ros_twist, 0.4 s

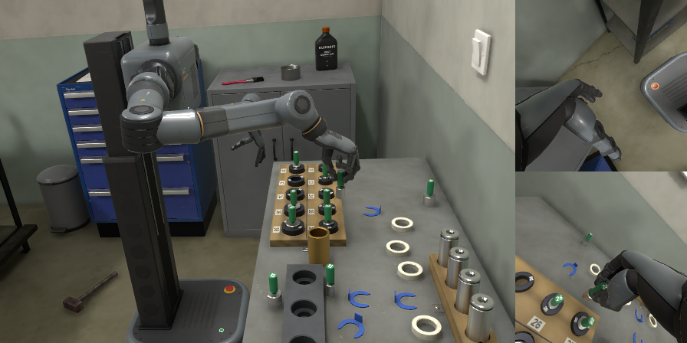R 572 -371 1003, 2 -1 -100, 100 4 2, 8, tips 17 33 123, 25 58 124, 6 57 125, -13 42 57. L 239 316 776, -62 9 -78, -78 -5 62, 96, tips 17 13 122, 29 -106 123, 6 -107 125, -18 -107 121. Base. Camera 492 -1485 1543, -10 90 -42, 99 8 -8

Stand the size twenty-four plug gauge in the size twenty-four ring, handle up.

right_twist: {linear: {x: -0.052, y: 0.224, z: 0.006}, angular: {x: 0.00, y: -0.03, z: 0.32}}
right_gripper: {position: 0.000}
right_thumb: {thumb_x: 0.000, thumb_y: 0.000, thumb_z: 0.000}
right_index: {index_x: 0.000, index_y: 0.000, index_z: 0.000}
right_middle: {middle_x: 0.000, middle_y: 0.000, middle_z: 0.000}
right_ring: {ring_x: 0.000, ring_y: 0.000, ring_z: 0.000}
left_twist: {linear: {x: 0.000, y: 0.000, z: 0.000}, angular: {x: 0.00, y: 0.00, z: 0.00}}
left_gripper: {position: 0.096}
left_thumb: {thumb_x: 0.000, thumb_y: 0.000, thumb_z: 0.000}
left_index: {index_x: 0.000, index_y: 0.000, index_z: 0.000}
left_middle: {middle_x: 0.000, middle_y: 0.000, middle_z: 0.000}
left_ring: {ring_x: 0.000, ring_y: 0.000, ring_z: 0.000}
cmd_vel: {linear: {x: 0.000, y: 0.000}, angular: {z: 0.000}}
